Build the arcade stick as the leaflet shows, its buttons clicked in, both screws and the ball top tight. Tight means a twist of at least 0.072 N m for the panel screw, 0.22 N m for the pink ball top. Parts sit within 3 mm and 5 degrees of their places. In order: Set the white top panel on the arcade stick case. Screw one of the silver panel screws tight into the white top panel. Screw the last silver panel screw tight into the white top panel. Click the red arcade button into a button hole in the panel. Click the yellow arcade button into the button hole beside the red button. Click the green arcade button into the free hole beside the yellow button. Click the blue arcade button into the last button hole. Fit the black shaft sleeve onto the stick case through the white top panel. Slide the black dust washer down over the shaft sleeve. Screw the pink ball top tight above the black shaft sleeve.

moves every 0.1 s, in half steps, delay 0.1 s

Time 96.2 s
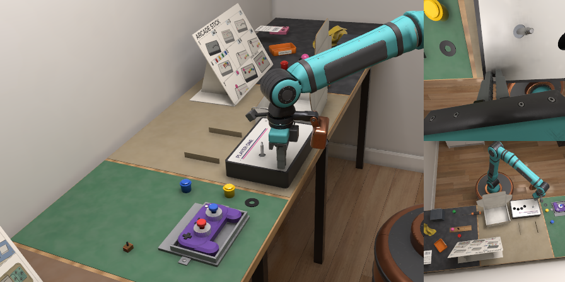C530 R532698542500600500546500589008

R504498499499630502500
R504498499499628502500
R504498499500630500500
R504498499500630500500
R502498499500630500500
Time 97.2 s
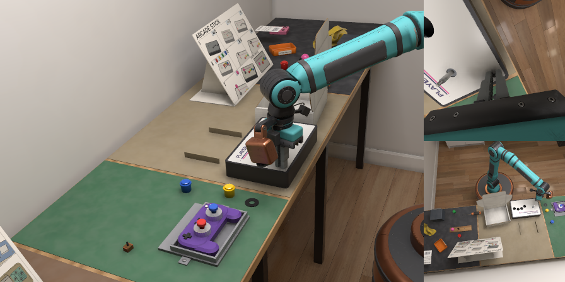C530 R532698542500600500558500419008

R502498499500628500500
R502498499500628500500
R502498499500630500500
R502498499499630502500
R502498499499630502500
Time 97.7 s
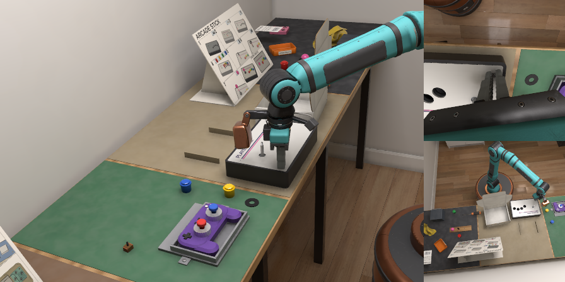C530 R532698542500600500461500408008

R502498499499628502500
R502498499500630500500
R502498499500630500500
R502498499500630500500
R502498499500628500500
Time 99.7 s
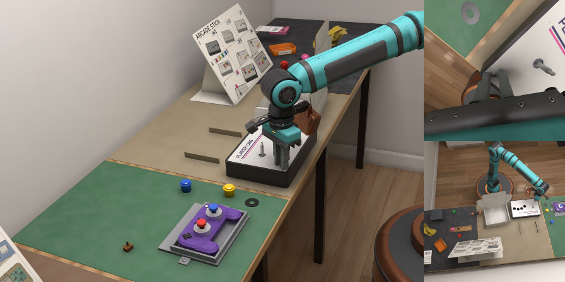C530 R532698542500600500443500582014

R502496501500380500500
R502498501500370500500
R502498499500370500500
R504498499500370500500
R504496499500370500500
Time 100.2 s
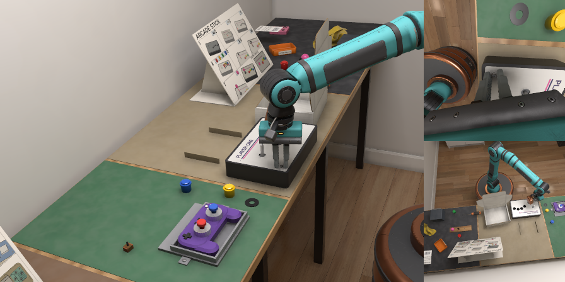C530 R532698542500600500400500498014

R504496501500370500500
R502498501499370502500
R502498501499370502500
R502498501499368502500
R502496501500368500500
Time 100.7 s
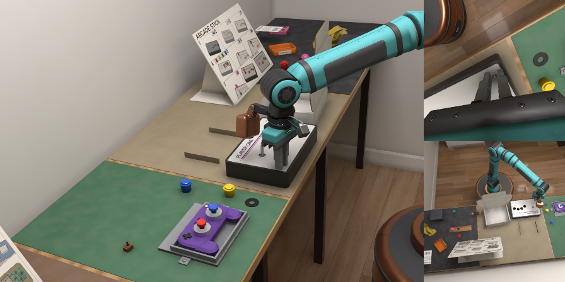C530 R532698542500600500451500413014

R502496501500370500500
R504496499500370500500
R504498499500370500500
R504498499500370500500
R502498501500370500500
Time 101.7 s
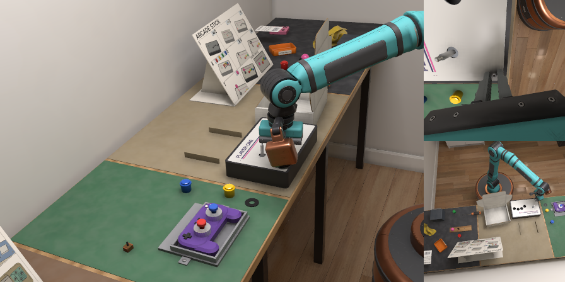C530 R532698542500600500600500497014

R502498499500368500500
R502498501500370500500
R502496501500370500500
R502498501500370500500
R502498499500370500500
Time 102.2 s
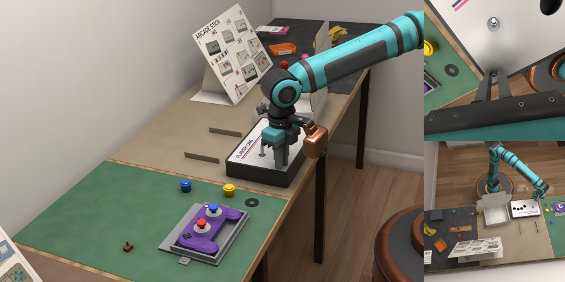C530 R532698542500600500554500584014

R504498499500378500500
R502496501502416501500
R502496501502458501500
hold
R504498499500500500486
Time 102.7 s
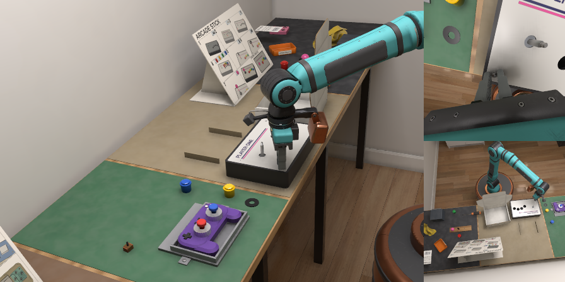C530 R532698542500600500499500600014

hold
hold
hold
R504498499500508500500
R504498499500546500500
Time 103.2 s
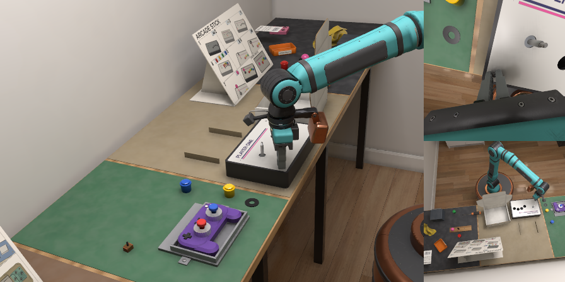C530 R532698542500600500500500600008

R502498499500590500500
R502498499498620499500
R502498499498630499500
R502498499498632499500
R502498499498632499500
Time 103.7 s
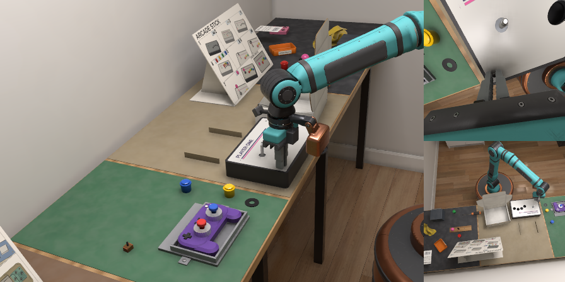C530 R532698542500600501575500566008

R502498499498630501500
R502498499499630502500
R502498499499630502500
R502498499499630502500
R502498499499630502500
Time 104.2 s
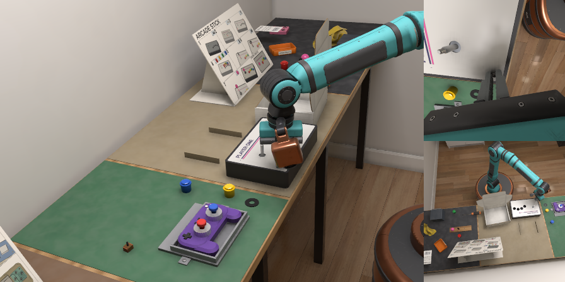C530 R532698542500600500595500470008

R502498499499630502500
R502498499499630502500
R502498499499630502500
R502498499499632502500
R502498499499632502500
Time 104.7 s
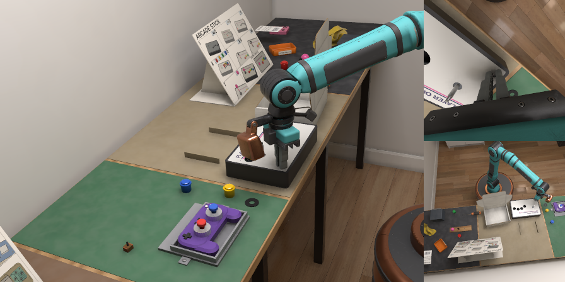C530 R532698542500600500524500403008

R502498499500630500500
R502498499500630500500
R502498501500630500500
R502498501499630502500
R502498501500630500500
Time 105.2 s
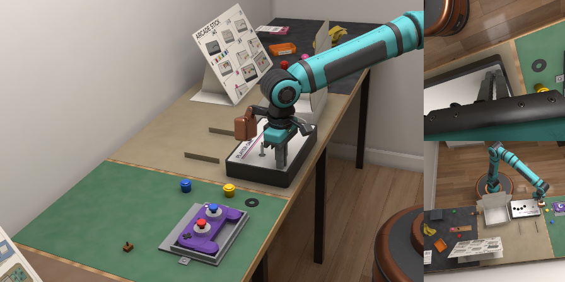C530 R532698542500600500429500430008

R502498501500630500500
R502498499500632500500
R502498499500632500500
R502498499500630500500
R502496501500630500500
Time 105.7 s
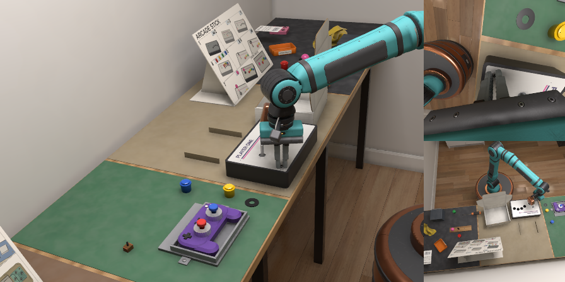C530 R532699542500600500403500525008

R502498501500630500500
R502498501500624500500
R502498501500584500500
R502496499500540500500
hold
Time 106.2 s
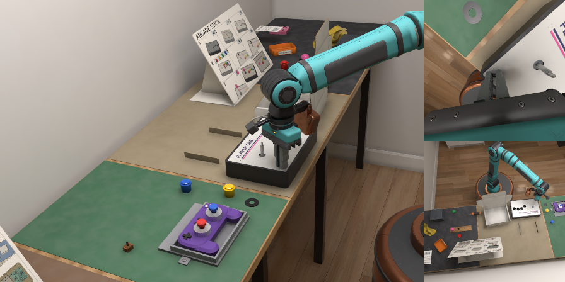C530 R532699542500600500449500586008

R502496499500502500500
hold
hold
R502496501500500500510
R502496501500500500506
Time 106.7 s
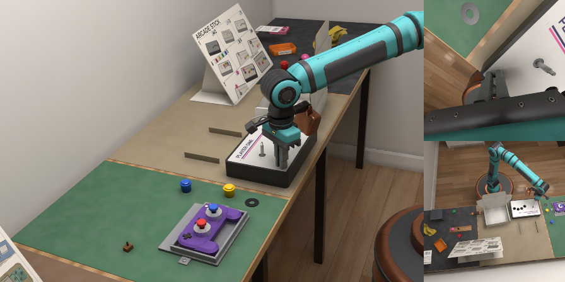C530 R532699542500600500450500586011

hold
R504498499
R504498499500492500500
R504498499500454500500
R502498501500410500500
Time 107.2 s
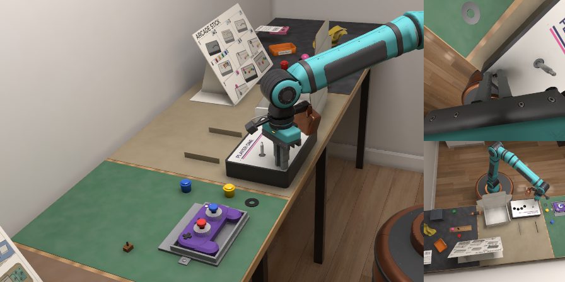C530 R532698542500600500443500582014

R502498501500378500500
R502498501500370500500
R502496501500370500500
R502496501500370500500
R504496501499368502500
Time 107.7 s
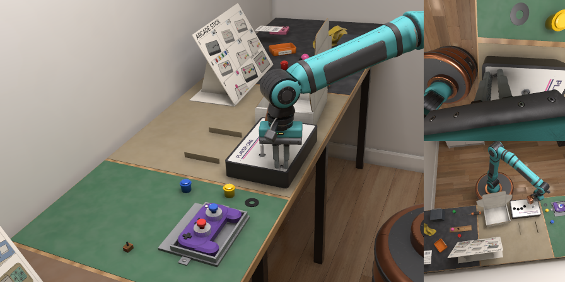C530 R532698542500600500400500498014

R504498499499368502500
R504498499500370500500
R502498501500370500500
R502498501500370500500
R502496501500368500500
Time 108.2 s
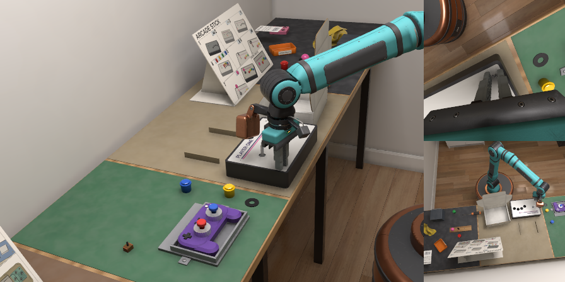C530 R532699542500600500451500413014

R502496499500370500500
R502496501500370500500
R504498501498370499500
R504498501498368499500
R502498501498368499500
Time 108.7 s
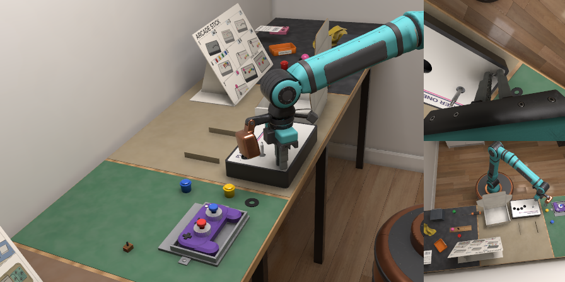C530 R532699542500600500549500413014

R502498501500370500500
R502496501500370500500
R502496499500370500500
R502496499500370500500
R502498501500370500500
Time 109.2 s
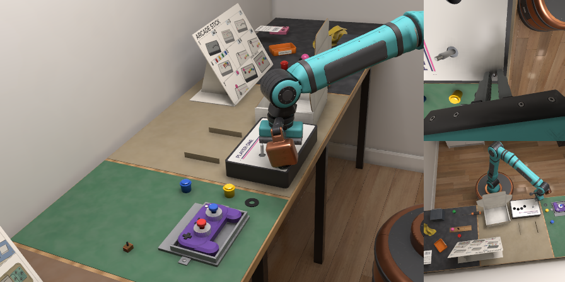C530 R532698542500600500600500498014

R502498501500370500500
R502498501500368500500
R502498499500368500500
R504496501500370500500
R504496501500370500500
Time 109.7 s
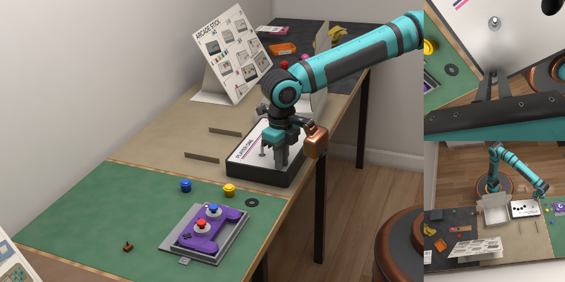C530 R532699542500600500553500585014

R502496501500378500500
R502498499500414500500
hold
R502498501502490501500
R502496501502500501486
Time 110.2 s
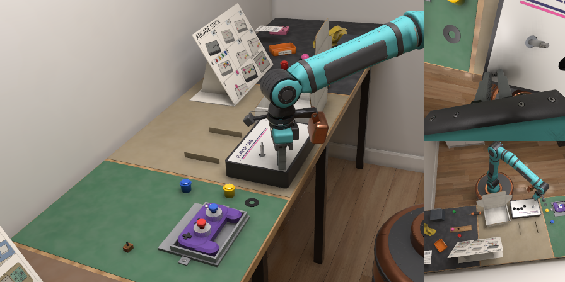C530 R532699542500600500498500600014

hold
hold
hold
R504498499500508500500
R504498499500546500500
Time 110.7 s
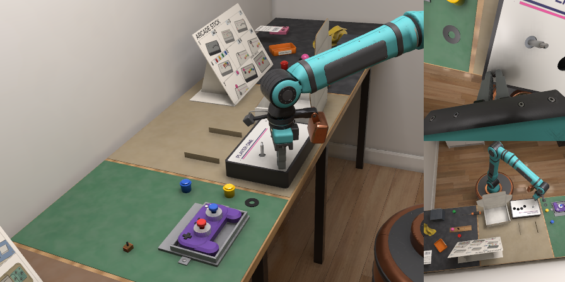C530 R532698542500600500499500600008

R504498499500590500500
R504498499500620500500
R504498499498630499500
R502498499498632499500
R502498499498632499500
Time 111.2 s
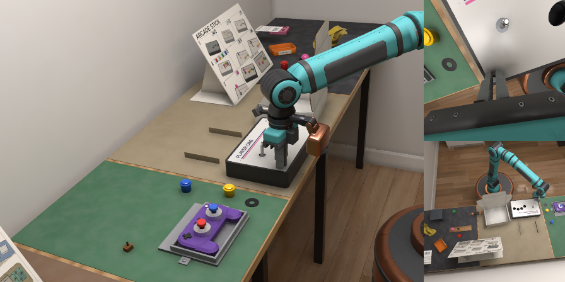C530 R532699542500600500574500567008

R502498499500632500500
R502498499499630502500
R502498499499632502500
R502498499499632502500
R502498499499632502500
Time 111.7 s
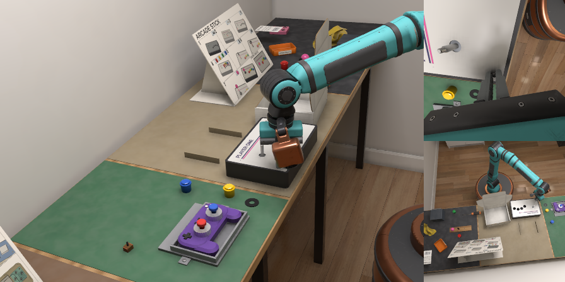C530 R532699542500600501596500471008

R502498499499630502500
R502498499499632502500
R502498499499632502500
R502498499499632502500
R502498499499632502500
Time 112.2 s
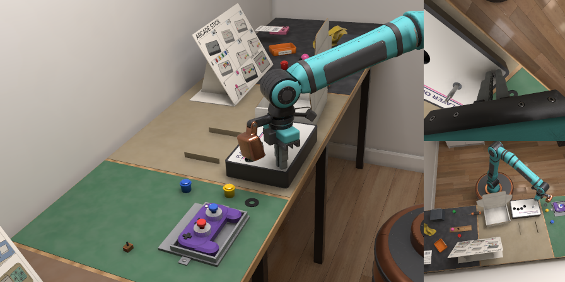C530 R532699542500600500525500403008

R502498499500632500500
R502496501500632500500
R502498501500630500500
R502498501500630500500
R502496501500630500500
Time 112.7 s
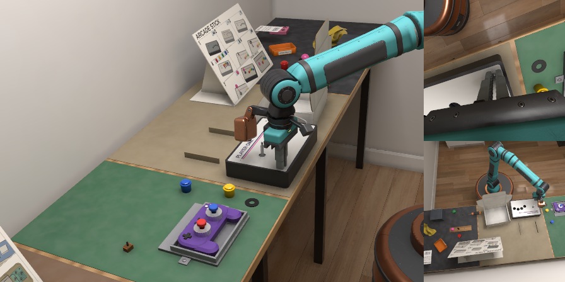C530 R532699542500600500430500429008

R502496501502632501500
R502496501502632501500
R502496501502630501500
R502496501500630500500
R502496501500630500500
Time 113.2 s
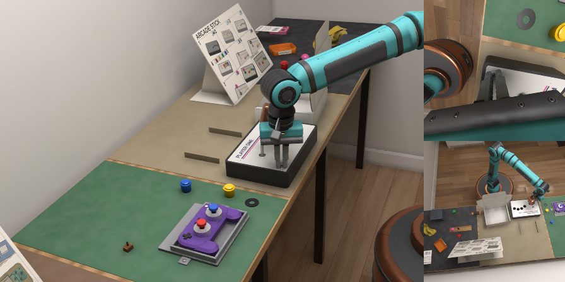C530 R532699542500600500403500524008

R502496501500630500500
R502496501500622500500
R502496499500586500500
hold
hold
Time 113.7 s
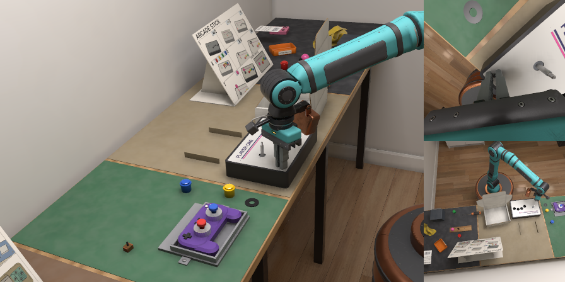C530 R532699542500600500448500586008

hold
hold
R504496501500500500510
R504496501500500500506
hold
R502498501
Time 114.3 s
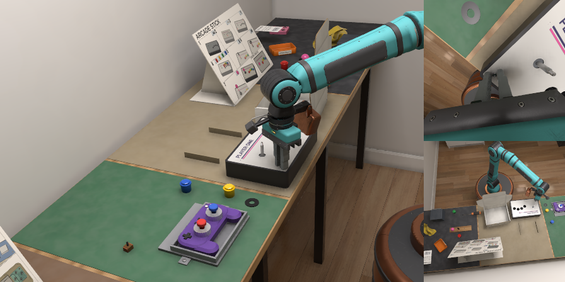C530 R532698542500600500448500586014

R502498501500476500500
R502498499500432500500
R502498499500392500500
R502498499500374500500
R502498501500370500500
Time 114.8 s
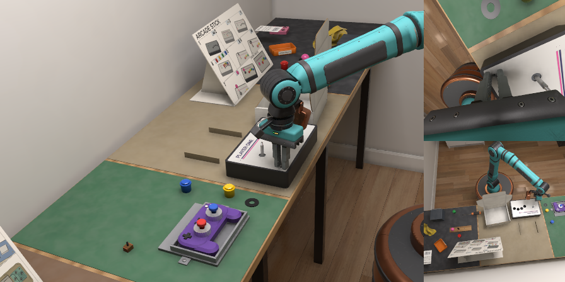C530 R532699542500600500411500546014

R502496501499370502500
R504496501499368502500
R504496501499370502500
R504498501500370500500
R502498501500370500500
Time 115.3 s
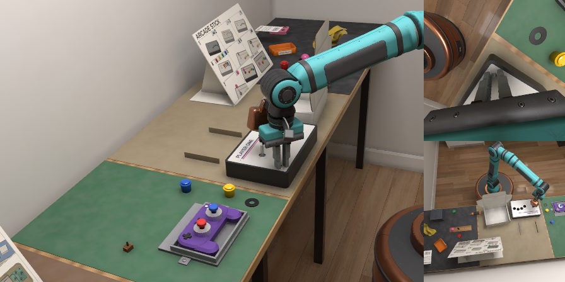C530 R532699542500600500415500448014

R502498499500370500500
R502496499500370500500
R502496499500370500500
R502498501499370502500
R502498501499370502500
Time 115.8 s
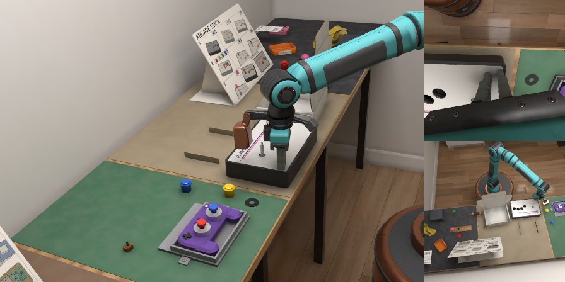C530 R532699542500600500500500400014

R504498501500370500500
R504496501500368500500
R502498501500368500500
R502496501498370499500
R502498501500370500500
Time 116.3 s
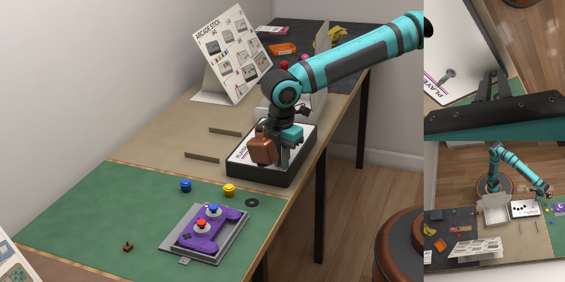C530 R532699542500600500586500449014

R502496501500370500500
R502498501500370500500
R502496499501370498500
R502498499501370498500
R502498499500370500500
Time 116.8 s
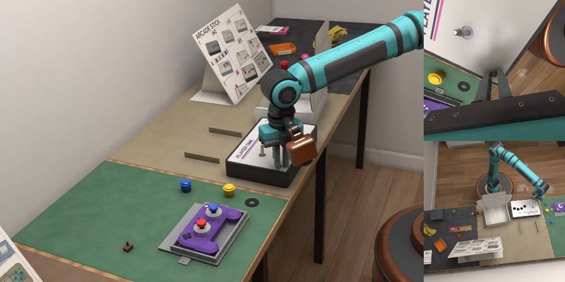C530 R532699542500600500588500547014

R504498501500370500500
R504496501500370500500
R502496501500370500500
R502496501500394500500
R502498501500438500500
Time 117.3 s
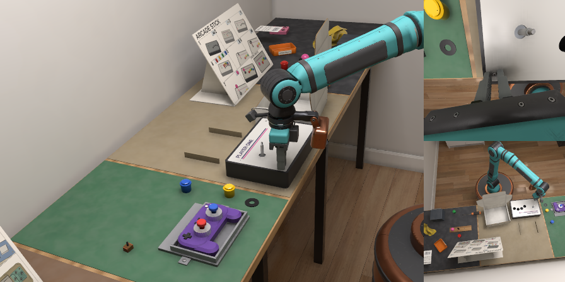C530 R532699542500600500509500600014

hold
hold
R502498499502500501486
hold
hold
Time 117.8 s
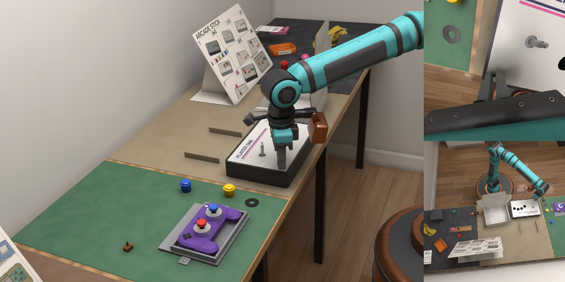C530 R532699542500600500498500600008

hold
R502498501500524500500
R502498501500568500500
R502498501499608502500
R502498499499626502500
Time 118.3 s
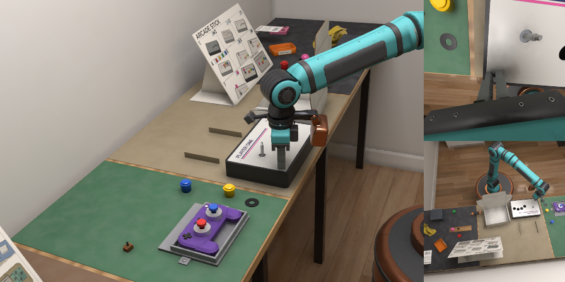C530 R532699542500600501532499595008

R502498499499630502500
R502498499498630501500
R502498499498630501500
R502498501498630501500
R502498501499632502500
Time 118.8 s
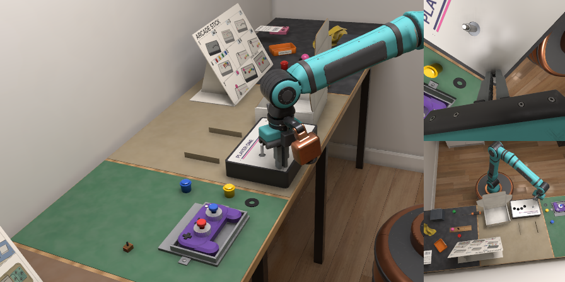C530 R532699542500600500598500522008

R502496501499632502500
R502496499499630502500
R502498499499630502500
R502498499499630502500
R502496499500630500500
